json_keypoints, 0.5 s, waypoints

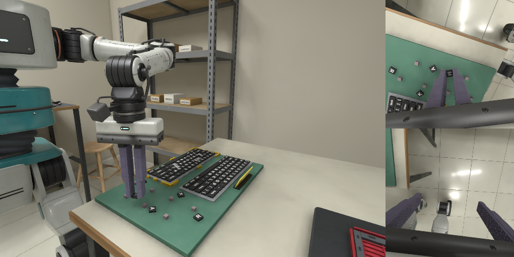R 415 -148 1018, 0 0 -100, 0 -100 0, 128. L 474 161 802, 0 0 -100, -86 -51 0, 15. Base. Camera 831 -72 1049, -61 75 -24, 77 63 0
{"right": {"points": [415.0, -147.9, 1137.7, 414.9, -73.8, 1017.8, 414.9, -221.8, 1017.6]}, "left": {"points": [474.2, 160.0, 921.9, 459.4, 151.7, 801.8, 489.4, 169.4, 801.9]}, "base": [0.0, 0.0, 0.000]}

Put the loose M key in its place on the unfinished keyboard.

{"right": {"points": [414.9, -147.7, 1137.8, 414.9, -73.7, 1017.8, 414.9, -221.7, 1017.8]}, "left": {"points": [449.1, 224.5, 922.6, 446.7, 214.9, 802.6, 451.1, 234.4, 802.6]}, "base": [0.2, 0.0, -0.001]}
